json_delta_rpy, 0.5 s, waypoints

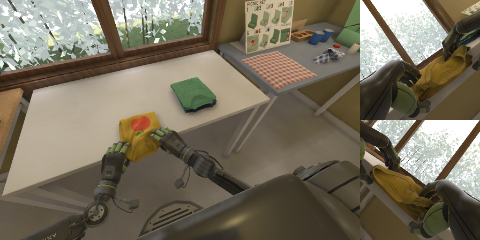R 411 -43 -9, 64 38 -67, 56 36 75, 56, tips 15 15 125, 21 87 125, 4 86 125, -13 79 122, -27 81 109. L 403 87 -3, 70 -32 -64, -59 25 -77, 48, tips 15 -17 124, 21 -81 125, 4 -78 125, -12 -77 122, -28 -79 109. Base. Head -20 52. Camera 90 -25 545, 58 -21 -79, -34 -94 0

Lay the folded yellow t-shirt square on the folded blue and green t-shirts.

{"right": {"position": {"x": -3.5, "y": 2.0, "z": 3.7}, "rotation": {"roll": -0.1, "pitch": 0.2, "yaw": 0.0}, "grip": 0.48, "thumb": {"thumb_x": 0.0, "thumb_y": 2.8, "thumb_z": -0.5}, "index": {"index_x": -0.1, "index_y": -9.1, "index_z": 0.0}, "middle": {"middle_x": 0.0, "middle_y": -8.2, "middle_z": 0.1}, "ring": {"ring_x": 0.0, "ring_y": -3.1, "ring_z": 0.0}, "little": {"little_x": 0.0, "little_y": -1.7, "little_z": 0.0}}, "left": {"position": {"x": -3.0, "y": -1.5, "z": 3.4}, "rotation": {"roll": 0.0, "pitch": 0.1, "yaw": 0.0}, "grip": 0.23, "thumb": {"thumb_x": 1.0, "thumb_y": -17.8, "thumb_z": -3.6}, "index": {"index_x": -0.1, "index_y": 10.8, "index_z": -1.0}, "middle": {"middle_x": 0.0, "middle_y": 6.1, "middle_z": -1.0}, "ring": {"ring_x": 0.0, "ring_y": 4.9, "ring_z": 0.0}, "little": {"little_x": -0.1, "little_y": 4.7, "little_z": 0.0}}, "base": {"forward": -0.3, "left": 0.0, "turn_left": 0.0}}
